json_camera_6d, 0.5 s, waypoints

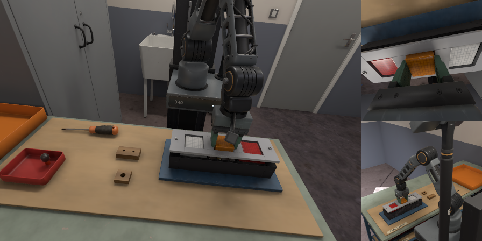R 128 60 537, -9 81 58, -99 -11 0, 53. Base. Camera 461, 8 -81 -58
{"arm": {"position": [0.128, 0.060, 0.537], "rotation": [-0.060, 0.576, -0.815, -0.994, -0.106, -0.002], "gripper": 0.053}, "base": [0.000, 0.000, 0.000]}

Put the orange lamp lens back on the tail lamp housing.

{"arm": {"position": [0.128, 0.064, 0.539], "rotation": [-0.056, 0.575, -0.816, -0.995, -0.104, -0.005], "gripper": 0.045}, "base": [0.000, 0.000, 0.000]}
